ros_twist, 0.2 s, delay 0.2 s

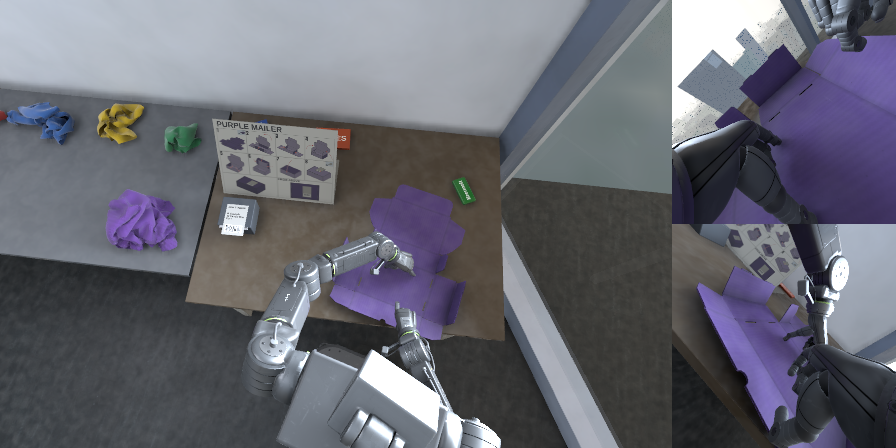R 333 -44 48, 11 5 -99, 90 41 12, 25, tips 9 16 89, 13 69 91, 5 37 63, -8 34 56, -18 33 50. L 501 -2 10, 1 1 -100, -9 100 1, 62, tips 13 12 102, 13 -89 104, 5 -37 62, -8 -34 56, -18 -33 50. Base. Camera 106 72 1374, 32 14 -94, 37 -93 -1

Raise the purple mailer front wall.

right_twist: {linear: {x: -0.001, y: -0.084, z: -0.056}, angular: {x: 0.13, y: -0.47, z: -0.32}}
right_gripper: {position: 0.031}
right_thumb: {thumb_x: 0.000, thumb_y: 0.000, thumb_z: 0.000}
right_index: {index_x: 0.000, index_y: 0.000, index_z: 0.000}
right_middle: {middle_x: 0.000, middle_y: 0.000, middle_z: 0.000}
right_ring: {ring_x: 0.000, ring_y: 0.000, ring_z: 0.000}
right_little: {little_x: 0.000, little_y: 0.000, little_z: 0.000}
left_twist: {linear: {x: 0.000, y: 0.000, z: 0.000}, angular: {x: 0.00, y: 0.00, z: 0.00}}
left_gripper: {position: 0.047}
left_thumb: {thumb_x: 0.000, thumb_y: 0.000, thumb_z: 0.000}
left_index: {index_x: 0.000, index_y: -0.005, index_z: -0.005}
left_middle: {middle_x: 0.000, middle_y: 0.000, middle_z: 0.000}
left_ring: {ring_x: 0.000, ring_y: 0.000, ring_z: 0.000}
left_little: {little_x: 0.000, little_y: 0.000, little_z: 0.000}
cmd_vel: {linear: {x: 0.000, y: 0.000}, angular: {z: 0.00}}
